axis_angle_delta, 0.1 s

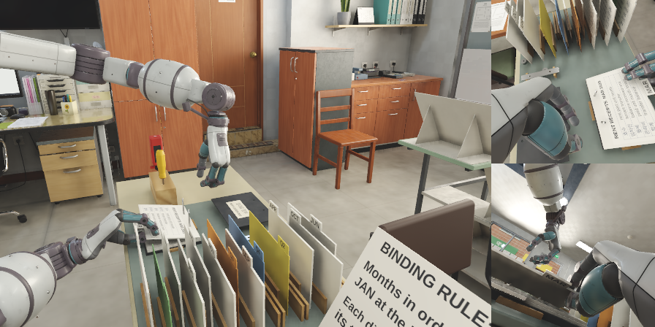R 502 266 843, 88 29 -37, 38 3 92, 0, tips 21 47 153, 32 65 154, 9 67 154. L 637 441 931, -43 29 -86, -47 73 49, 18, tips 21 -39 153, 30 -77 154, 6 -77 155. Base. Camera 751 -590 1351, 2 94 -34, 100 -2 -2

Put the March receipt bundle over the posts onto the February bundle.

right position: 0.0 0.0 0.0; rotation: 0.34 0.70 -0.62 0.2; thumb: 0.6 2.7 -1.1; index: -0.1 -1.0 -0.4; middle: -0.1 -1.2 -0.6
left position: 0.0 0.0 0.0; thumb: 0.0 0.1 0.0; index: 0.0 0.0 0.0; middle: 0.0 -0.1 0.0
base: 0.0 0.0 0.0
